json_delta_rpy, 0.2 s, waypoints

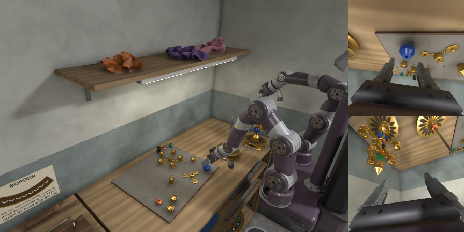R 372 -271 379, 59 -15 -79, 25 97 0, 94. L 450 133 78, 60 -8 -79, 14 99 0, 59. Base. Camera -61 1011 843, 60 -67 -43, -74 -67 2

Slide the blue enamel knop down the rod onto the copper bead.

{"right": {"position": {"x": -0.1, "y": -0.6, "z": -0.1}, "rotation": {"roll": 0.0, "pitch": 0.4, "yaw": 0.0}}, "left": {"position": {"x": 2.7, "y": -0.9, "z": -25.9}}, "base": {"forward": 0.2, "left": 0.0, "turn_left": 0.0}}
